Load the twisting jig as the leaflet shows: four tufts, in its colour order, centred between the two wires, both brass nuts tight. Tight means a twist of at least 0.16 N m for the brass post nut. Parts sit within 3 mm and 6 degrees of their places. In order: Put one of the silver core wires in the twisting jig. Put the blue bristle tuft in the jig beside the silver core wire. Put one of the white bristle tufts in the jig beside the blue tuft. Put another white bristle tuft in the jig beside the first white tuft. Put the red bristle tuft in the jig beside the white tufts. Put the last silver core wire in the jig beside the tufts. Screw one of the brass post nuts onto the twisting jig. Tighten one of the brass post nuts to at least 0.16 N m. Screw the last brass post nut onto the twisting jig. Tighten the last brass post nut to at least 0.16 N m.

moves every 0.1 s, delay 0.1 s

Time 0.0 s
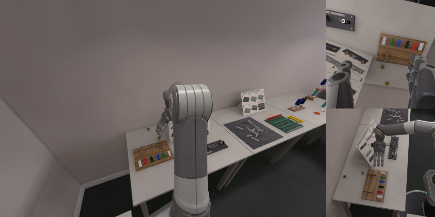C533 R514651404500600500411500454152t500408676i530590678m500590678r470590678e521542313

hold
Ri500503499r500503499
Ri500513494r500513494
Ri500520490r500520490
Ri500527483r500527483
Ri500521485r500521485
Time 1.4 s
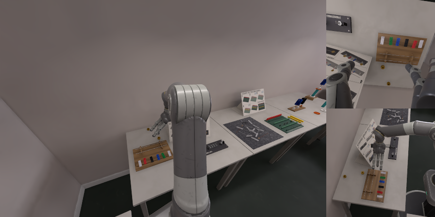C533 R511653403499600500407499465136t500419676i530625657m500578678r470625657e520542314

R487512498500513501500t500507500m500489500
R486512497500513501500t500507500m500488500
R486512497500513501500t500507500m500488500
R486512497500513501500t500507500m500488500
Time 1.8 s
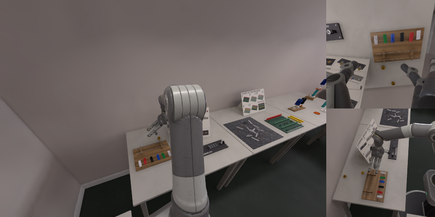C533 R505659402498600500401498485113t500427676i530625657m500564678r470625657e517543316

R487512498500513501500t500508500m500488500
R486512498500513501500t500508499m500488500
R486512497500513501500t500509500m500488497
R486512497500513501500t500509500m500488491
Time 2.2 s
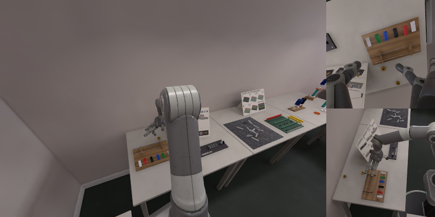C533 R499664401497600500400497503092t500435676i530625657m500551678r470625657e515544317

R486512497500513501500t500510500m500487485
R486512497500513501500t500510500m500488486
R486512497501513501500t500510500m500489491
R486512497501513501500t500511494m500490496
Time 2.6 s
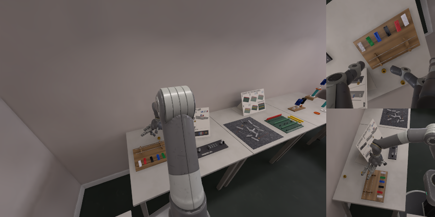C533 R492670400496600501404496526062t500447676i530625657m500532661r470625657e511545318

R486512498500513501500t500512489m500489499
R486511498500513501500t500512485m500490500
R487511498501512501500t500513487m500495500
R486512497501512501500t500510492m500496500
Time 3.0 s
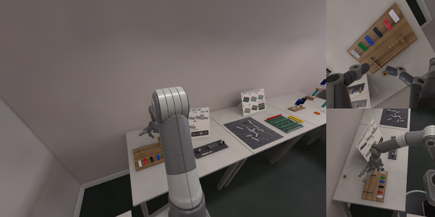C533 R486675399495600502411494545034t500463661i530625657m500521660r470625657e507547320

R486513496501513500500t500507496
R486513497501513500500t500505499
R486512497501513501500t500505501
R487512498500513501500t500507501
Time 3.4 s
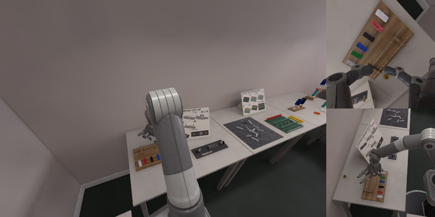C533 R481680397495600504420494560025t500471657i530625657m500519660r470625657e504548321

R487513498500513501500
R487513498501513501500t500505500
R488513497501513501500t500501499i500499501m500498499r500499501
R488514497501513500500t500502498i500496504m500494497r500496504
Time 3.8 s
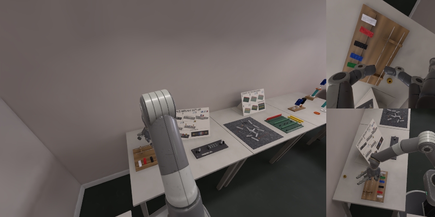C533 R474687396495600506436492577018t500477658i530625657m500518660r470625657e497551322

R489515498501513500500t500501499i500500501m500498499r500500501
R489516497501513501500t500503499i500497503m500497499r500497503
R491516498501513501500t500502501i500501499m500504502r500501499
R493516498501513500500
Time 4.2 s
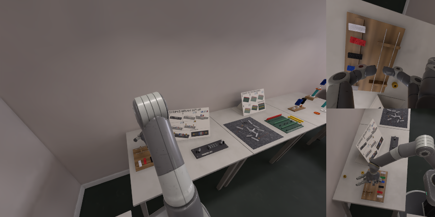C533 R470694395496600508454491588013t500479657i530622659m500515659r470622659e491554324

R494514499501511500500
R497511499501507500500i500503497r500503497
R500506500501504501500
R500502500
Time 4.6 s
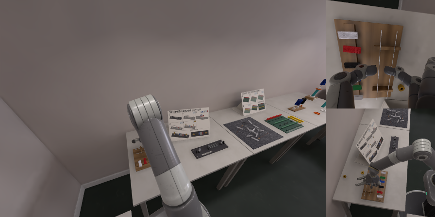C533 R468699395497600509465490593016t500479658i530623659m500518660r470623659e488557324

hold
hold
R500500500
R500504501
R500509501
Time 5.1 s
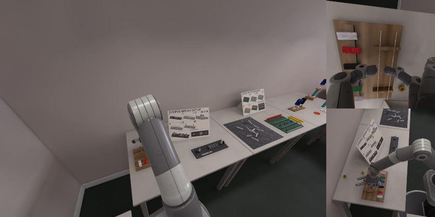C533 R468699395496599509465490593016t500479658i530622659m500519660r470623659e488557325

R500512501500500499500
R500513501
R499513501
R500512500
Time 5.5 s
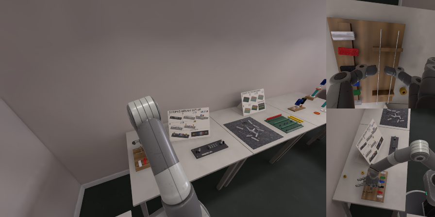C533 R468704396497600509465490593016t500479658i530622659m500519660r470622659e486560327

R500510500
R500508500
hold
hold
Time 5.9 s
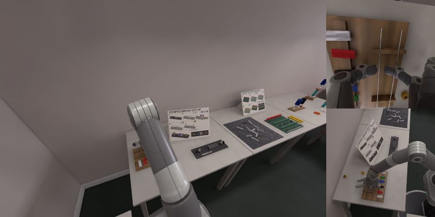C533 R468709396497600509465490593016t500479658i530622659m500519660r470622659e485562330

R500500500
hold
Rt500504500i500502498m500496500r500502498
Rt500505500m500495500
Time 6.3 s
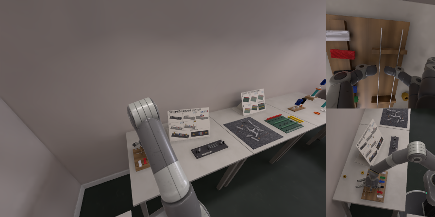C533 R468709396497600509465490593014t500480658i530622659m500518660r470622659e485562330

Rt500505500m500495500
Rt500504500m500495500
Rt500503500m500495500
Rt500503500m500495500
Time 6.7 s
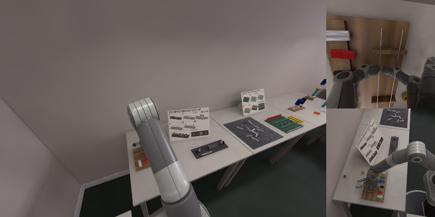C533 R468709396497600509465490593003t500485658i530621660m500511660r470621660e485562330

Rt500504500m500495500
Rt500500499m500499499
Rt500501498i500502498m500497497r500502498
Rt500501498i500500499r500500499
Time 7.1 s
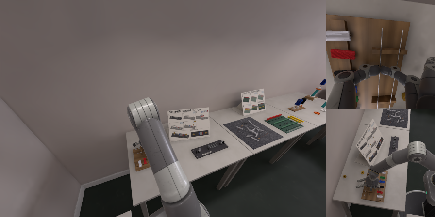C533 R468709396497600509465490593000t500486658i530621660m500508659r470621660e485562330

Rt500503498i500499501m500496498r500499501
hold
Ri500501499r500501499
R500499500t500502500m500498500
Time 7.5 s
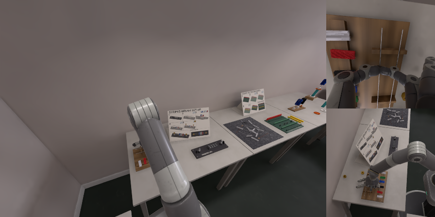C533 R468709396497600509465490593000t500487657i530619662m500506658r470619662e485562330

R500493500
R501484500i500498501r500498501
R508473500t500502500i500497502m500497499r500497502
R518466501i500496503r500496503
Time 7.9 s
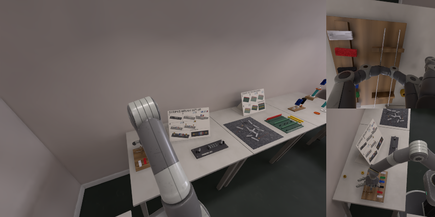C533 R469702396497599510465490593000t500489657i530617663m500506659r470617663e488558326

R533471502
R545481502t500502499m500496498
R552491502
R554497502e523494502
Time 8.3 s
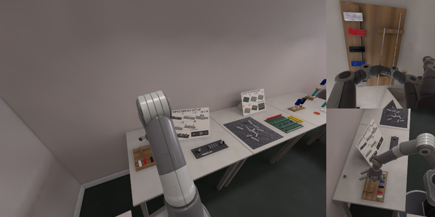C533 R487692397497599510465490593000t500489657i530614665m500506659r470614665e499551323

R554499501
R553500500
R553500499
R554500497499501500500
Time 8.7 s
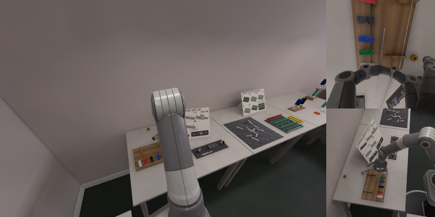C533 R511692397497599510465490593000t500489657i530614665m500506659r470614665e510549325

R553500497
R553500496
R554500496
R554500497
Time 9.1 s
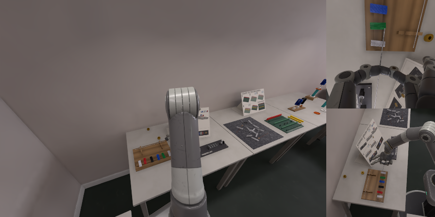C533 R532692395496600509466490593000t500489657i530614665m500506659r470614665e518549326

R553500498
R553500499
R553500501
R553500502
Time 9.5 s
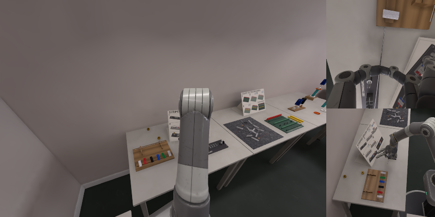C533 R556692395496600509466490594000t500489657i530614665m500506659r470614665e530550327

R554500505
R553500508
R553500510
R551502511
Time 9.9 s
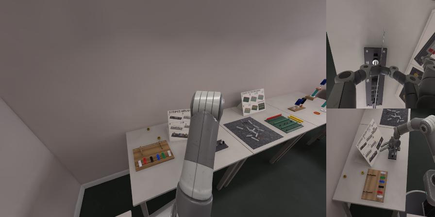C533 R582692398496600509466491593000t500489657i530614665m500506659r470614665e544556332

R545506511
R537510510
R522510506
R509508502501500499500
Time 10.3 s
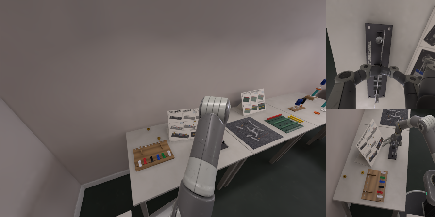C533 R598696402496600508466491594000t500489657i530614665m500506659r470614665e553564337

hold
R500501500e497500502
hold
hold
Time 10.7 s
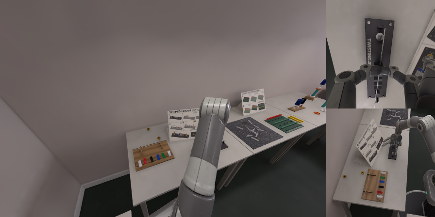C533 R599697403497600509466490593000t500489657i530614665m500506659r470614665e553564338

R499504500501497500500
R498509500501494500500
R499512499500495500500
R500512499
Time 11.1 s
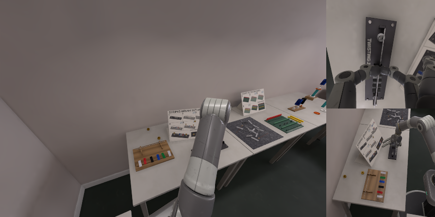C533 R598701403496599509460490591000t500489657i530614665m500506659r470614665e555566338

R500511500
R500511500
R500511500
R500509500
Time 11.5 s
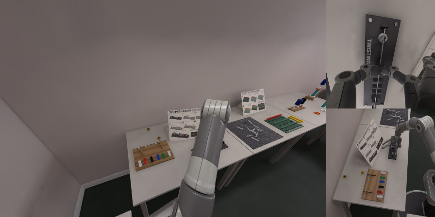C533 R598706403496599509460490591000t500489657i530614665m500506659r470614665e556569340

R500505500
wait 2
Rt500501500m500498499
Rt500500499m500499500
Rt500498500m500502500
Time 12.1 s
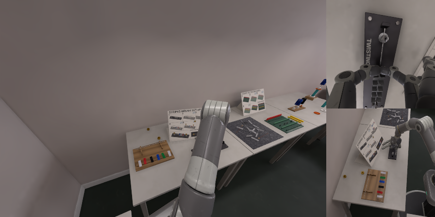C533 R598707403496599509460490591000t500489657i530614665m500506660r470614665e557569341

Rt500497500m500503500
Rt500495500m500505500
Rt500493500i500504497m500509500r500504497
Rt500495500i500507495m500508500r500507495
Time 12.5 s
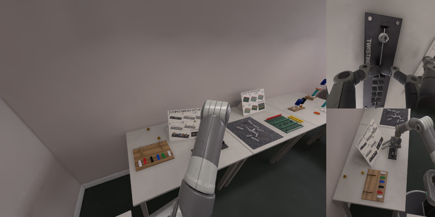C533 R598707403496599509460490591001t500485657i530614665m500509659r470614665e557569341

Rt500497501i500508494r500508494
Ri500506495r500506495
Ri500503497r500503497
Ri500502498
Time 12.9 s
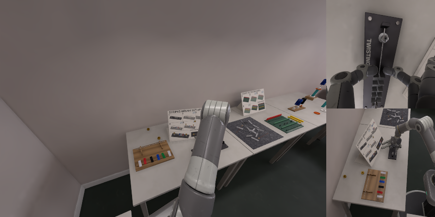C533 R598707403496599509460490591012t500481658i530623659m500516660r470623659e557569341

Rr500502498
Ri500504496r500504496
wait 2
R499488500t500492500i500504496m500509501r500505496
R496475499t500484500m500517500
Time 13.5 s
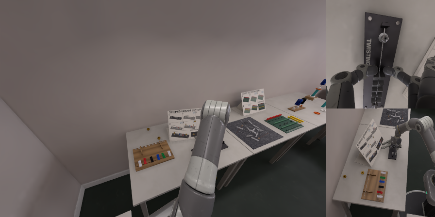C533 R598705402496599509460490591015t500480658i530622660m500518660r470622659e556568340

R484470496t500483502m500517502r500503497
R470472493t500488501
R459480492499501500500
R452489491m500502500
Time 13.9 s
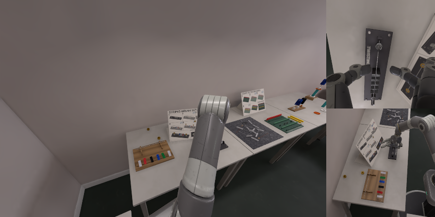C533 R586694400496599510461490591047t500464659i530622660m500534662r470625656e547558333

R449496491499501500500
R449499491
R450500490
R450500489499501500500
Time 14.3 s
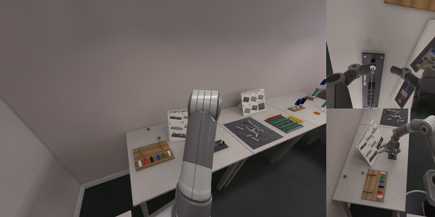C533 R564693396497600509462490592049t500463659i530622660m500535661r470625656e536552329

R450500490
R449500490499500500500r500499501
R450500490
R450500490499501501500
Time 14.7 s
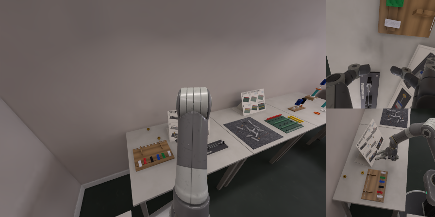C533 R544693392497600509462491592049t500463659i530622660m500535661r470625657e528549325

R450500490
R450500491499501500500e473497492
R449500490
R449501490
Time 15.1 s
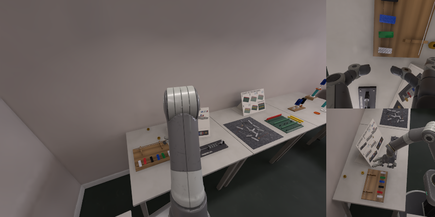C533 R519693387497600507464492593049t500463659i530622660m500535661r470624657e514546320

R450502490499500500500
R452504491
R457510492500501500500
R466514493
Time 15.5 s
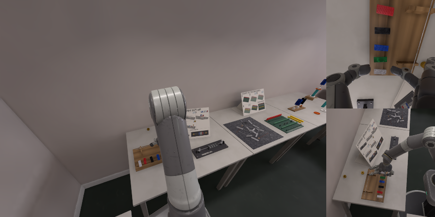C533 R501694383498600507465493593049t500463659i530622659m500535661r470624657e506546318

R480513495
R492509499
hold
hold
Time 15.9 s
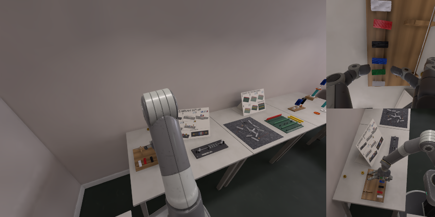C533 R493699381498600507465493594049t500463659i530622660m500535661r470624657e500549320

hold
R500500500
R500501500
R500506499499501500500
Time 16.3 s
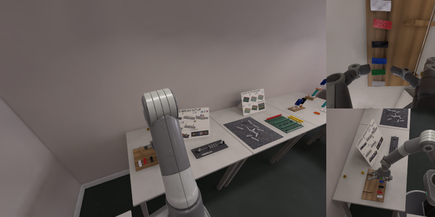C533 R493699381498600507465493593049t500463659i530622660m500535661r470624657e500549320

R499512499499502501500
R499516500500503501500
R500518500
R500515500500501500500
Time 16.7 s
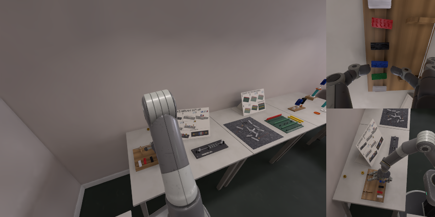C533 R493706381497600506468493595049t500463659i530622660m500535661r470624657e499553325

R500511500
R500506500
hold
hold
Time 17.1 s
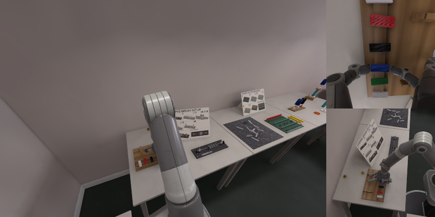C533 R493709381497600506469493595049t500463659i530622660m500535661r470624657e499554328

hold
Rt500505499i500503497m500495499
hold
Rt500504499m500496499
Rt500498500m500498499
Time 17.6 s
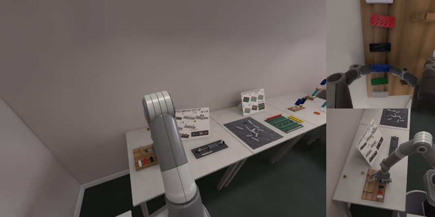C533 R493709381497600506469493595042t500466659i530621660m500532661r470624657e499554328

Rt500499500i500501499m500495498r500497503
Ri500498502r500493506
Rt500503499i500496503m500494499r500493506
Ri500496503r500494505
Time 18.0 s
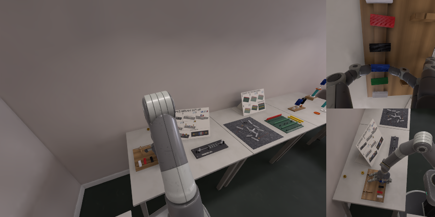C533 R493709381497600506469493595041t500465659i530618663m500530660r470619662e499554328

Rr500494504
Ri500495504
Ri500495504r500496503
R500496500i500497502r500494504
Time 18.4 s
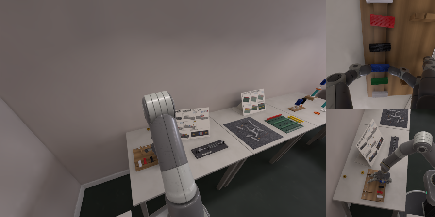C533 R493709381497600506469493595041t500465658i530613667m500530660r470613666e499554327

R500488500i500500499
R505478501r500497502
R514470502r500498501
R526471505
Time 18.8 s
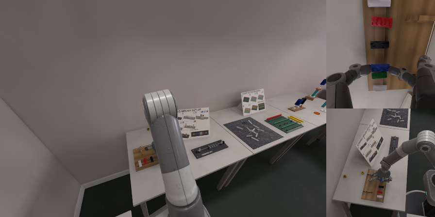C533 R496700382497600507469493595041t500465658i530608670m500529661r470608670e502549321

R538478508500499500500
R547487510r500498501
R551494511500500500500
R551498511
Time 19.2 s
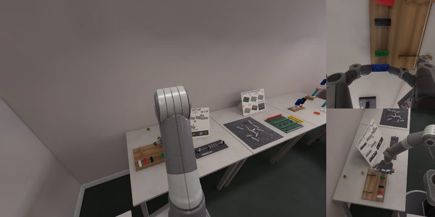C533 R515693386497600507468493594041t500465658i530608670m500529661r470606671e512546320

R551499510501500500500
R551500509
R551500510
R550500511e519507511
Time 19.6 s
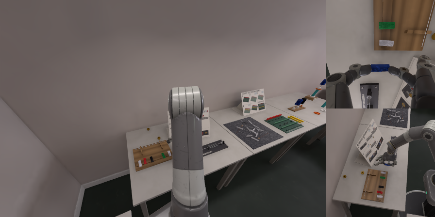C533 R537693390496600508468492594041t500465658i530608670m500529661r470605671e523548324

R550500511e519507510
R550500510501499499500e522508510
R551500510e524508509
R551500510501500500500e525510510
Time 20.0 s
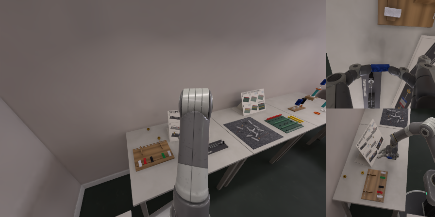C533 R560693395497600508467491594041t500465658i530608670m500529661r470605671e533552329

R551500510e525511510
R551500510501500500500e525513510
R550500510
R550501510
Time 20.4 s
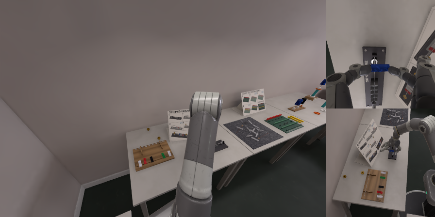C533 R582693400496600509467490594041t500465658i530608670m500529661r470605671e544557334

R550503510501499500500
R546508509
R538513507
R524514505
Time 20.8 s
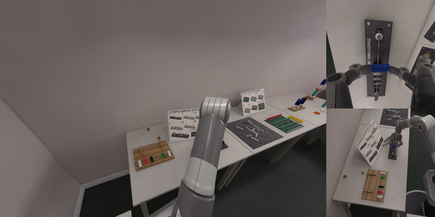C533 R602697404495599509466490593041t500465658i530608670m500529661r470605671e556566338

R511511502
R503506500501500499500
hold
hold
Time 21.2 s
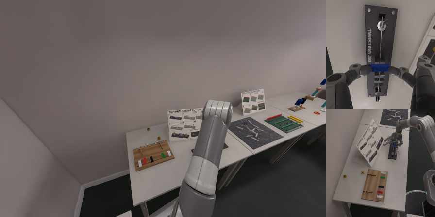C533 R605700404496599510466490593041t500465658i530608670m500529661r470605671e558569339

hold
R499504500501500500500
R499507501
R500509500
